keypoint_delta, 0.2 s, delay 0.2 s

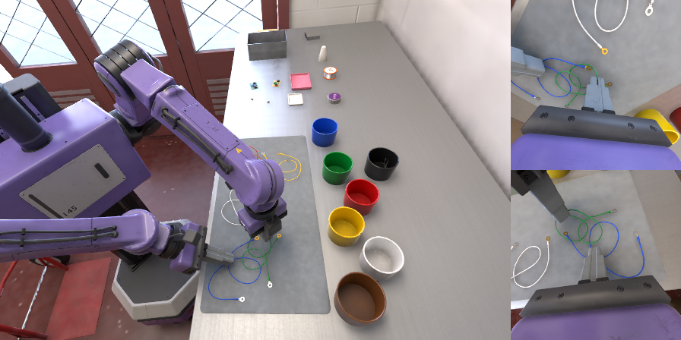R -125 592 227, 72 69 -3, -4 0 -100, 0. L -31 575 278, 0 100 0, 82 0 57, 1. Camera 611, -7 77 64, 100 10 0

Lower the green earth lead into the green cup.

R501502500499500504499500495 L520427507498500494502500506
